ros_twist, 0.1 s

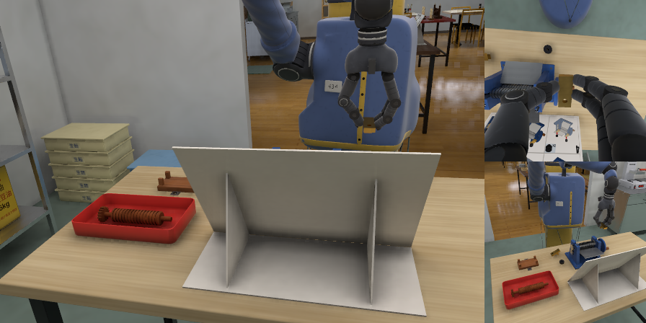R 637 156 205, -9 -1 -100, -21 98 1, 20, tips 0 -21 176, 15 21 178, -15 22 178. Camera 1589 311 492, -82 -43 -38, -44 89 -7

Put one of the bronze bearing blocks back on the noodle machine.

twist: {linear: {x: 0.172, y: -0.138, z: 0.003}, angular: {x: 0.04, y: -0.20, z: 0.00}}
gripper: {position: 0.005}
thumb: {thumb_x: 0.000, thumb_y: 0.000, thumb_z: 0.000}
index: {index_x: 0.000, index_y: 0.000, index_z: 0.000}
middle: {middle_x: 0.000, middle_y: 0.000, middle_z: 0.000}
